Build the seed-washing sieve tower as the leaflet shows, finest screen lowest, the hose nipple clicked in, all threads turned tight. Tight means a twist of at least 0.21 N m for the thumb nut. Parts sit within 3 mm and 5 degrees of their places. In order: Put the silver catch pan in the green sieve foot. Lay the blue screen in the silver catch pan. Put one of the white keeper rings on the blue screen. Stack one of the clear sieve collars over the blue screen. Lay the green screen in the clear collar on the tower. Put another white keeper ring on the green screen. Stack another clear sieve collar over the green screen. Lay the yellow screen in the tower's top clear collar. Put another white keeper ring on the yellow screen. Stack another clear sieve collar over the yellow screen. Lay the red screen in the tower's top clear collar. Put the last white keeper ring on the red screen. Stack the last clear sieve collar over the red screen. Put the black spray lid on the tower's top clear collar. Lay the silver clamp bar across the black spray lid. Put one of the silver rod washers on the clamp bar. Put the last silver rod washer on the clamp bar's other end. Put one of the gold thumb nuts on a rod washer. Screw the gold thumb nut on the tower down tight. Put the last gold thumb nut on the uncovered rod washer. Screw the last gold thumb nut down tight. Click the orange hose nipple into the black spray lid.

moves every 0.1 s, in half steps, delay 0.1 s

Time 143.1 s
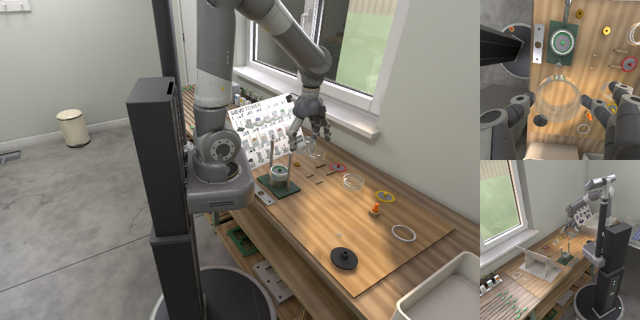C532 R558622480501600500580499560080t500444676i530595676m500547678r470595676e488501435

R447484583499492502500
R446512589501492502500
R451542576501494502500
R466568551
R482594528
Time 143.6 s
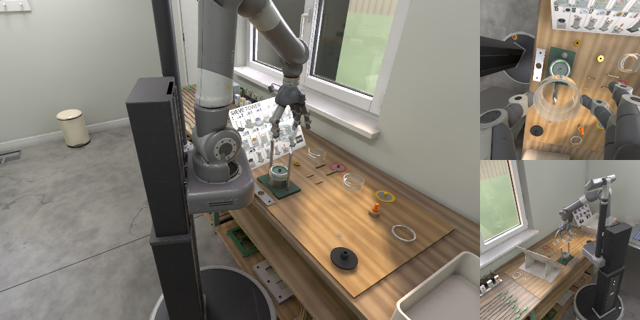C532 R544624502500600499577501564080t500443676i530595676m500547678r470595676e489502438

R494616509
R500620500
R502610499
R501588498
R501558498
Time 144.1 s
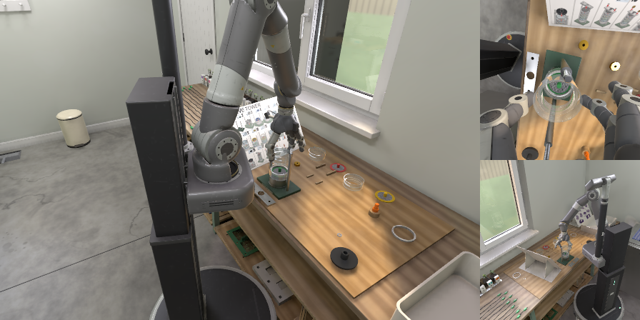C532 R543651504499600499577501564080t500443676i530595676m500547678r470595676e509507451

R501530498
R499510498
hold
hold
hold
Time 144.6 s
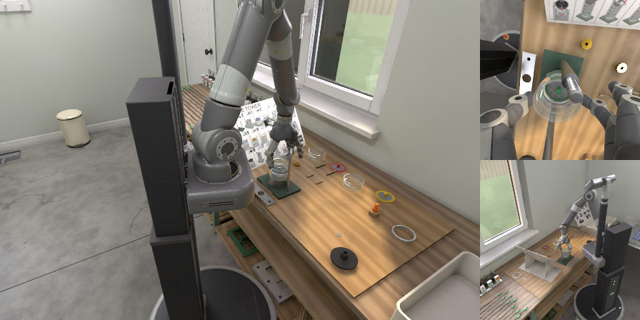C532 R543660504500600500577500564080t500443676i530595676m500547678r470595676e514509455

R502506501
R501512502
R499514502
R500514500
R499512498
